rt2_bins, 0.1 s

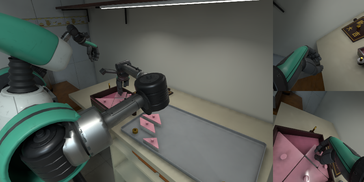R 524 152 96, -2 2 -100, 55 83 1, 6, tips 15 36 124, 24 56 126, 7 58 125, -10 42 57, -22 41 52. L 529 430 245, 1 -1 -100, -98 -18 -1, 18, tips 15 -30 124, 21 -63 125, 4 -63 125, -12 -64 121, -28 -65 109. Base. Camera 37 -533 529, 59 66 -46, 73 -68 -3

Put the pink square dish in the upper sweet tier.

0 128 128 128 128 128 128 255 128 128 128 128 128 128 128 128 128 128 128 128 128 128 128 128 128 128 128 128 128 206 128 128 128 128 128 128 128 128 128 128 128 128 128 128 128 128 128 128
